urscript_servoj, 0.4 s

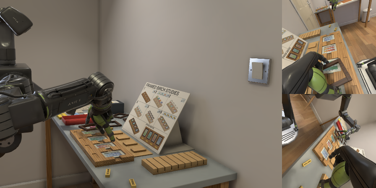R joints 99 103 -88 127 125 -68 -83, 318 -325 165, 42 4 -91, -9 100 0, 47, tips 15 4 125, 15 90 126, 6 43 74, -10 41 66, -21 39 60. L joints 45 41 -38 106 93 -88 -17, 389 119 73, -31 -9 -94, -28 96 0, 51, tips 16 -2 125, 15 -92 126, 6 -45 63, -10 -43 56, -22 -42 51. Torso joints 345. Base. Camera 19 -1223 461, 42 89 -16, 91 -42 3
servoj([1.7311, 1.8035, -1.5323, 2.2114, 2.1816, -1.1837, -1.4506]) # right
rq_move(130) # right
set_thumb([0.015, 0.004, 0.125]) # right
set_index([0.015, 0.090, 0.126]) # right
set_middle([0.006, 0.043, 0.074]) # right
set_ring([-0.010, 0.041, 0.066]) # right
set_little([-0.021, 0.039, 0.060]) # right
servoj([0.7865, 0.7088, -0.6560, 1.8554, 1.6281, -1.5310, -0.2975]) # left
rq_move(118) # left
set_thumb([0.016, -0.002, 0.125]) # left
set_index([0.015, -0.092, 0.126]) # left
set_middle([0.006, -0.045, 0.063]) # left
set_ring([-0.010, -0.043, 0.056]) # left
set_little([-0.022, -0.042, 0.051]) # left
set_torso([0.345])
set_base([0.000, 0.000, 0.0000])

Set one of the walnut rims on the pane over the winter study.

servoj([1.7311, 1.8038, -1.5329, 2.2107, 2.1828, -1.1834, -1.4521]) # right
set_index([0.015, 0.089, 0.126]) # right
set_ring([-0.010, 0.041, 0.065]) # right
servoj([0.8987, 0.4290, -0.8060, 1.7107, 1.5089, -1.5195, -0.2628]) # left
rq_move(158) # left
set_thumb([0.016, -0.013, 0.125]) # left
set_index([0.016, -0.081, 0.126]) # left
set_ring([-0.011, -0.043, 0.056]) # left
set_base([0.000, 0.000, -0.0001])
